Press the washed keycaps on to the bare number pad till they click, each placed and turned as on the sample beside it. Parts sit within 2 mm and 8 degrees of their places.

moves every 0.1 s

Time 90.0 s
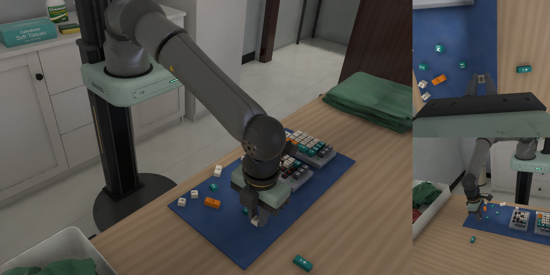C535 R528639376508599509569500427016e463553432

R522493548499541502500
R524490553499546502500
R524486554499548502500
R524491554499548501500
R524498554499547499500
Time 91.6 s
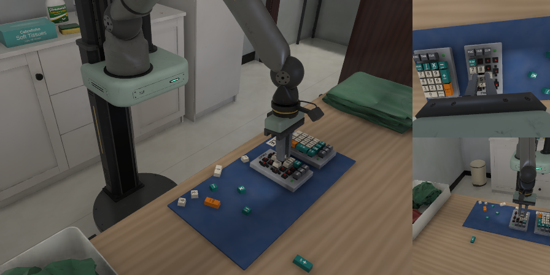C535 R550638427510599490430500429016e487518467

R500504500
hold
R500501500500500500510
R500500501500500500504
hold
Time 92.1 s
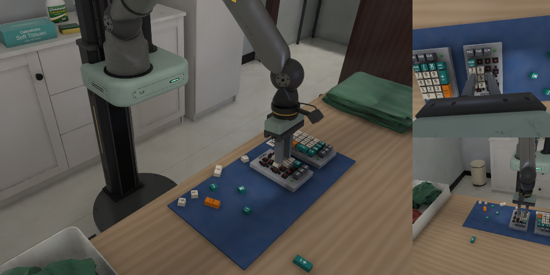C535 R550639427509599490430500429020e487519467

hold
R500500500501500501500
R499499501506500505500
R497498502510500509500
R498498501507500507500
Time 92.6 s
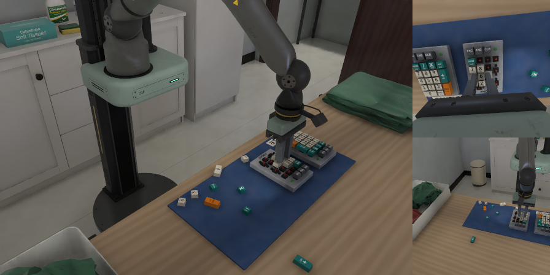C535 R549638428502600498430500429020e488522464

hold
hold
hold
R500500500500500500480
hold
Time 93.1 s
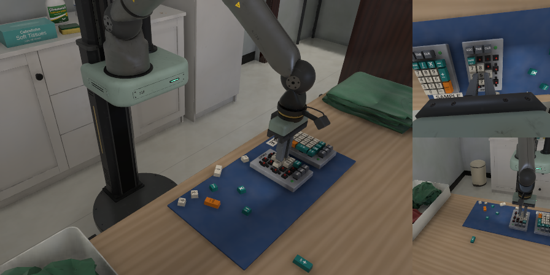C535 R549638428500600500430500429000e488523464

hold
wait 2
R500503500
R500507500
R500512500
R500516500
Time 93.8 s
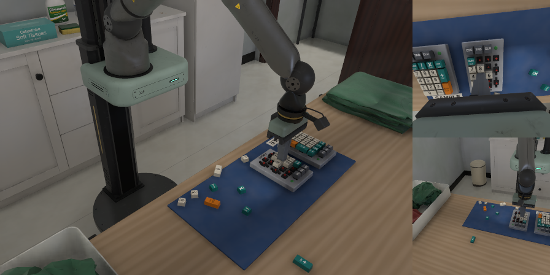C535 R549639428500600500430500429000e489524463

R499518500
hold
hold
R500505500
R498495500500500501511
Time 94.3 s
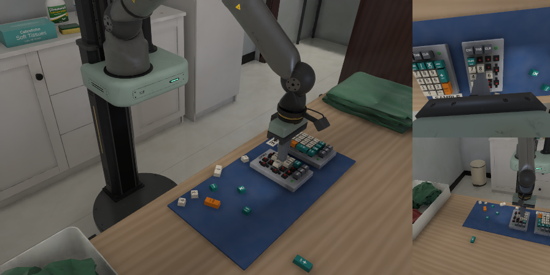C535 R549639428499600500430500429000e489524463

R491491499500497501500
R482490498500493501513
R467493496501487502500
R454495495501483504511
R449496494502481505500
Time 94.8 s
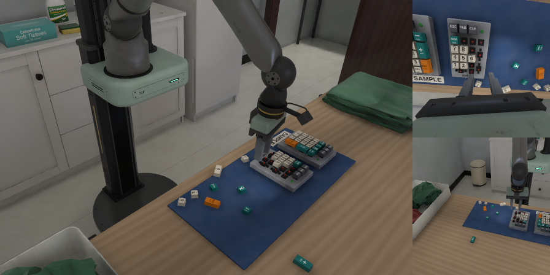C535 R532635426495600501447498415033e480517462

R449500494503480505510
R449508494503481504500
R451514495503482504500
R463513496502486503500
R476509498501491502500
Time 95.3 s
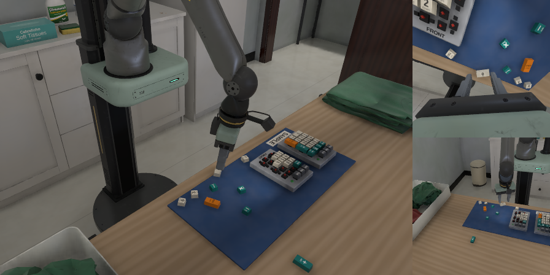C535 R508640423488599503477500403043e469513457

R489504499501495501500
hold
R500500500
hold
R500502500
R500508499499501501500
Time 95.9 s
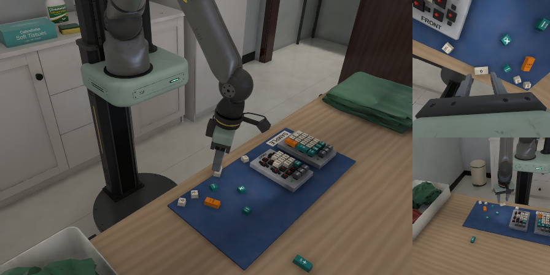C535 R506641423487599503479500402043e468513457

R500515499
R500515500
R498512500e500507493
hold
R499502501500500500481
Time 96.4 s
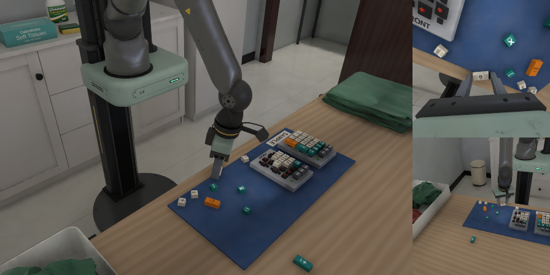C535 R505647423486599502479499402043e470517454

hold
R500500500
hold
R500498500
R502490500
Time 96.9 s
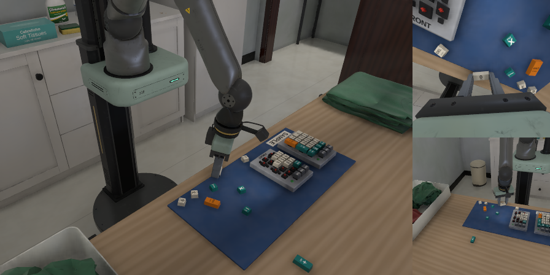C535 R506646423486599502479499402035e470517454

R505480500500501500500
R512473503500505500500
R522472508500509500500
R539482514500517500500
R553492519500524500500
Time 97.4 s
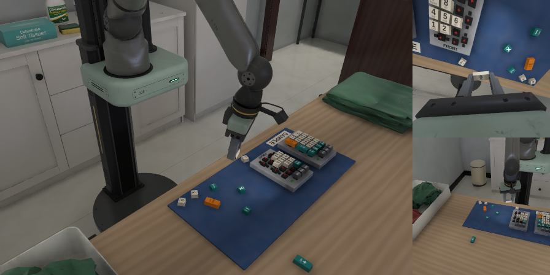C535 R519635428487599505459499409035e472512460

R559494522500526500500
R558491522500525500500
R545495517501519500500
R528499511500512500500
R513500505500506499500
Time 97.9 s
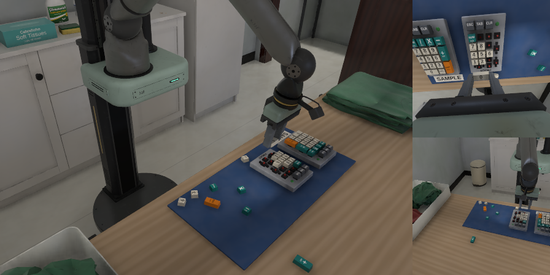C535 R543632437489599509430499429035e486519466

R504500501500502499500
hold
hold
R500508501
R500515501
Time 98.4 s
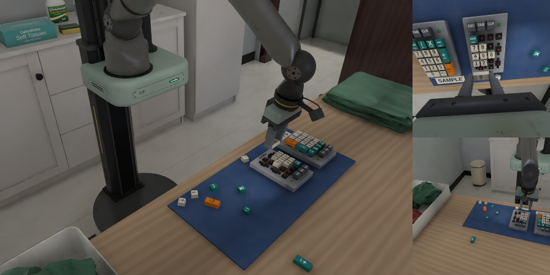C535 R543634437490599509429499429035e487519466

R499517500
R499515499500499499500
R500512500
R500507500
R500503500
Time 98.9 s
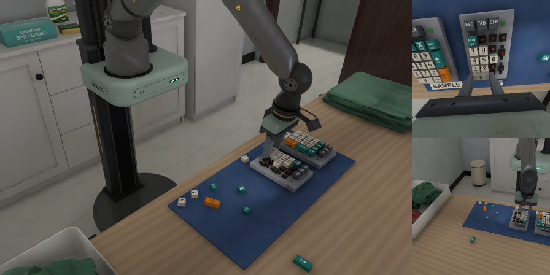C535 R543641437490599509430500429035e489523464

R500501500500500500510
R500500500500500500504
hold
hold
R500499500499500499500
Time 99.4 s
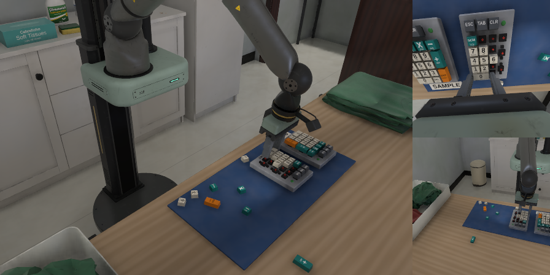C535 R543641437491599509430500429039e489523464

R501495499495500495500
R502491498491500491500
R501493498493500493500
hold
hold
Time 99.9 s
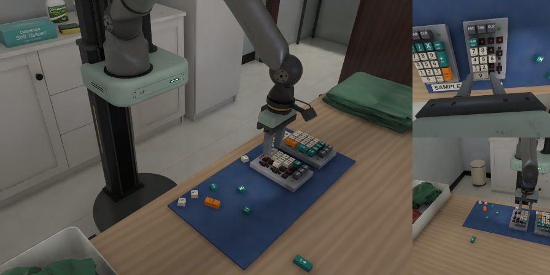C535 R544638436500600500430500429039e486517467

hold
R501500501500500500461
hold
R500500500
hold
hold
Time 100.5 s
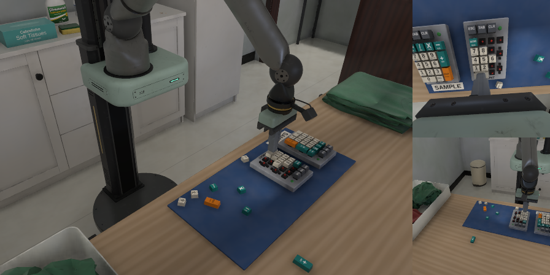C535 R544638436500600500430500429000e486517467

R500503500
R500507500
R500512500
R500515500
R500516500
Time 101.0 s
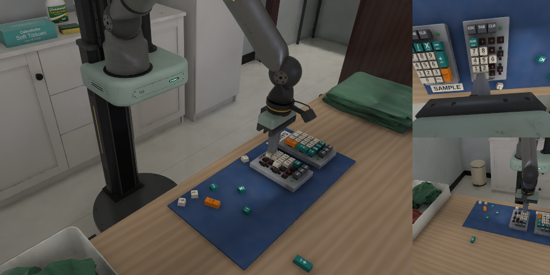C535 R544639436500600500430500429000e487518467

hold
hold
R500505500
R497495500500502500524
R482490501496510498500
R466491501493518496500
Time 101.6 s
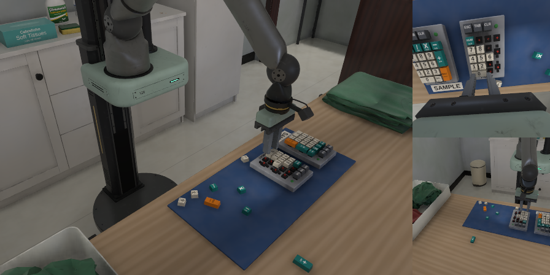C535 R541637437501600498425499433024e485514470

R460504501493521494500
R462514501493520494500
R476511501496513497500
hold
hold
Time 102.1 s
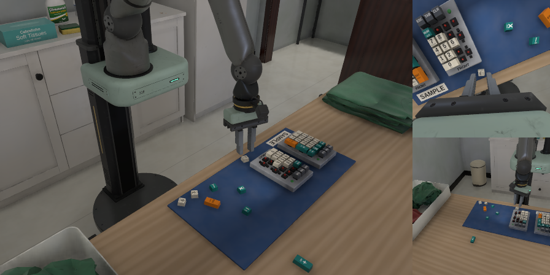C535 R526641437506599488410500457024e482508476

R500500500
R500501500
R501509498
R501515497
R502515497499499500500
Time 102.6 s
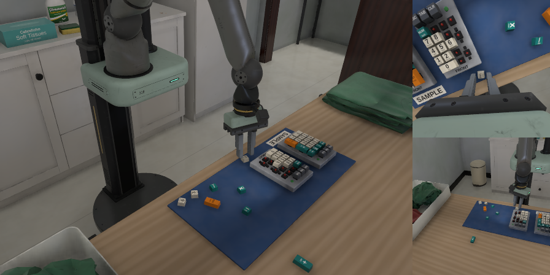C535 R526644436506599488410500457024e484510474

R501511498
R501506500
R500502500500500500483
hold
hold
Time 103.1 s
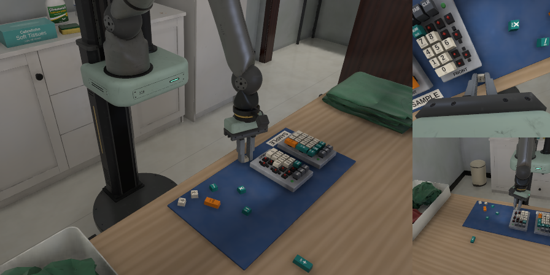C535 R526647436506599487410500456016e486512473

hold
R500499500
R500490501
R500480502500501500500
R502474501501507500500
R505476499502515500500
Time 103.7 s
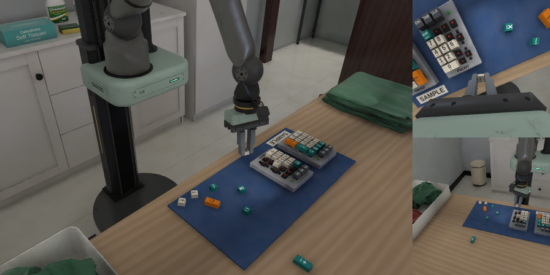C535 R526640436506599487408500460016e483507476

R509485496502527501500e506499510
R513495493501538501500e517507510
R516500493501542500500e523512511
R515500494500542500500e523514512
R515500493499542501500
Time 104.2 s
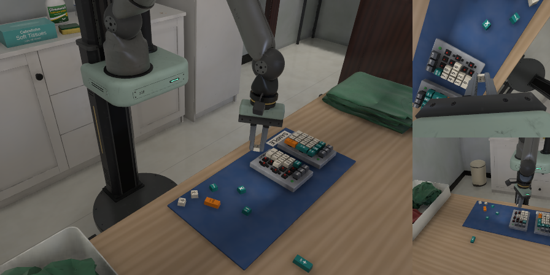C535 R533636433497599489404500527016e491511482

R514502493498540501500
R511503495498531500500
R507503497498520500500
R503501498499510500500
hold
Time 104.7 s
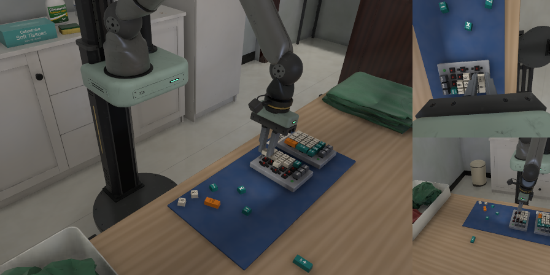C535 R538637431490599490429500570016e499517486

R500500500
hold
hold
hold
R500505500
R500509500501500500500
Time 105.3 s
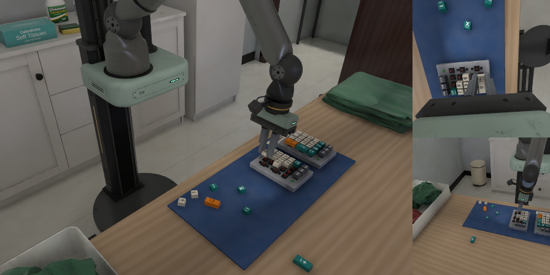C535 R538638431490599490429500570016e500518486

R500509499
R500507500
R500505501
R500502500500500500510
R500500500500500500504
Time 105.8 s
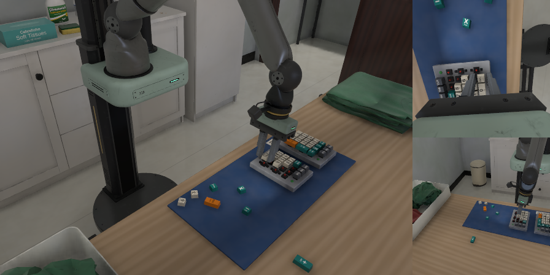C535 R538641431490599491429500570024e501520485

hold
hold
R500499500501500499500
R501495501505500495500
R502491501509500491500
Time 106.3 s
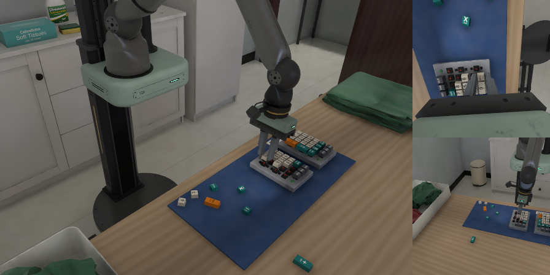C535 R539639431495600496429500570020e498519483

R501493500507500493500
R501497500503500497500
hold
hold
R499500500500500500480
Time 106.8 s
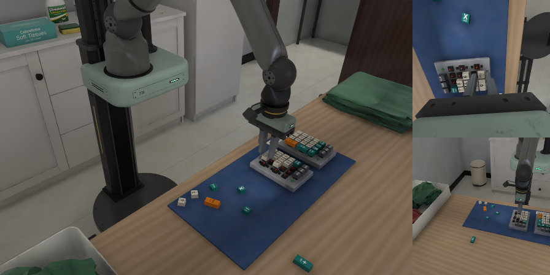C535 R539638431500600500429500570018e494517479

hold
hold
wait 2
R500503500
R500507500
R500511500
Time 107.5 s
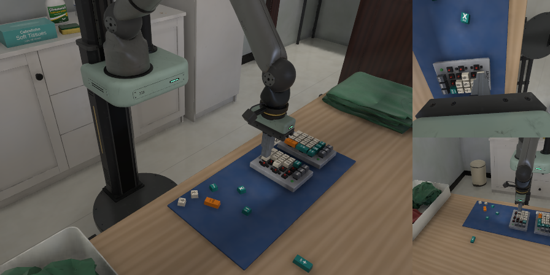C535 R539639431500600500429500570000e495517478

R500515500
R500517500
hold
hold
hold
R500505500
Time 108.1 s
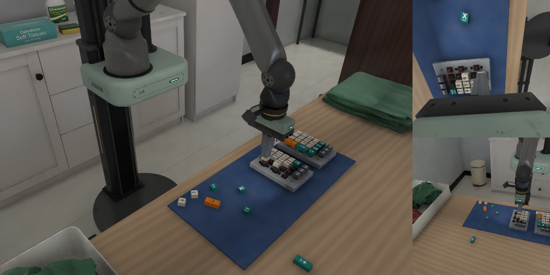C535 R539639431500600500429500570000e495518478

R499495499500500501511
R493491493499498500500
R484490484498495500519
R471493471497492501500
R461495460496488502511
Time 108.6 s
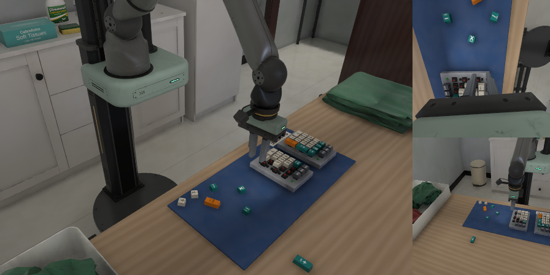C535 R529636422499600497422501563032e491515476

R456501455496487502500
R455507455496487503511
R455509456496487503500
R458509458496487503500
R467508467497490502500
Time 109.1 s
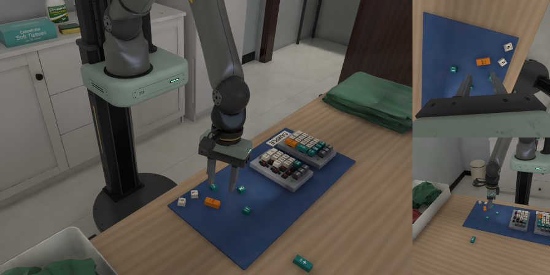C535 R507639400496599489410501543043e481517463

R479507479498494502500
R490504491
R497502497499499500500
hold
hold
hold
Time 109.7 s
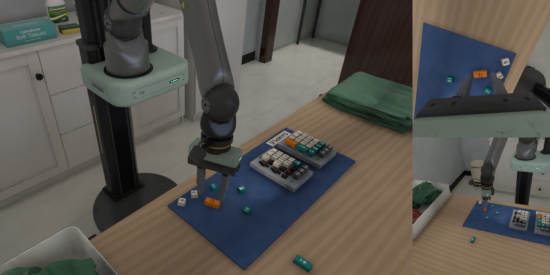C535 R502641394495599487407500538043e478518459

hold
R502508499
R502515498500500501500
R501516498
R500511499
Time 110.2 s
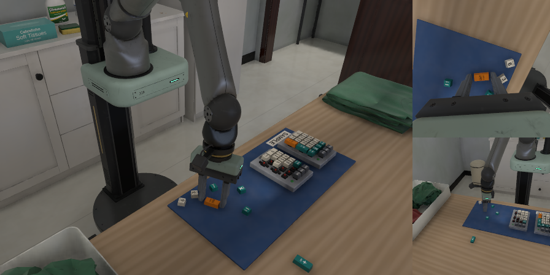C535 R502646393494599487407500538043e480522457

R500506499
R500502499500500500481
hold
hold
hold
R500498501
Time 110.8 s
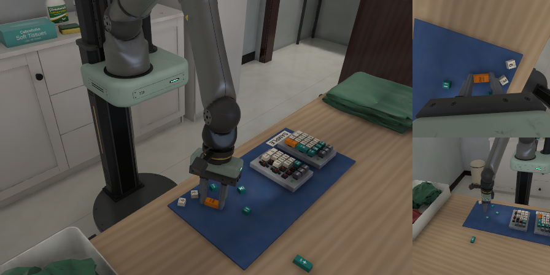C535 R502647393494599487407500538035e481523457

R501489502
R502481503500501500500
R507481508501503500500
R515485514501505500500e504490513
R527490525500508500500e514493519
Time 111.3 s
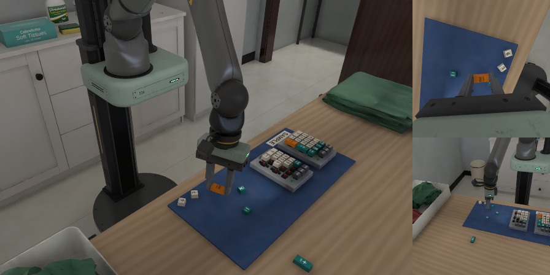C535 R507639398494599488410500543035e481518462

R537492534500512500500e522495526
R541491538500513501500e524496530
R541488538500513500500
R541493538500514500500
R539501536500513500500
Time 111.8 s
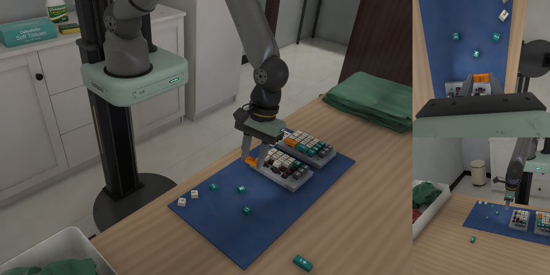C535 R530635419491599490424500565035e493516477

R531506528500510500500
R519507518500506500500
R509505508
R503501502
hold
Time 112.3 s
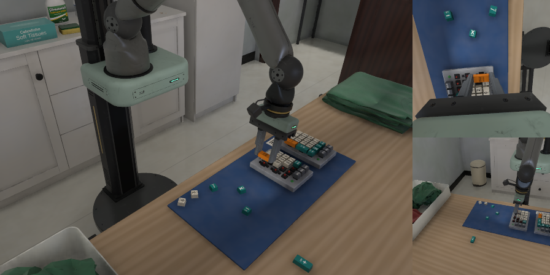C535 R537637426490599490429500570035e499519483

R500500500
R500501500500501500500
hold
R499504500
R499508500
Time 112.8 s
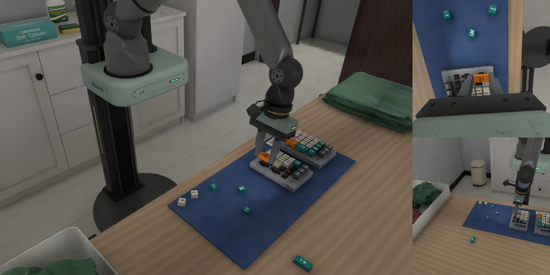C535 R537638426490599490430500571035e499519483

R499510499
R500508499
R500505500
R500502500500500500510
R500500500500500500504
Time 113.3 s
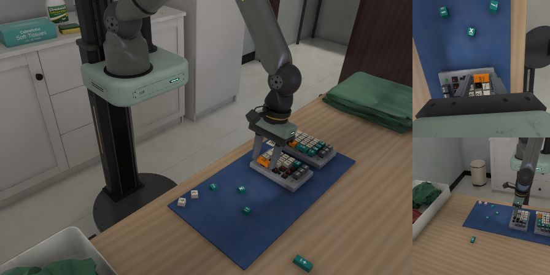C535 R537641426490599490430500571043e500521482

hold
hold
hold
R500496501504500495500
R501491502509500490500
R501491500508500492500
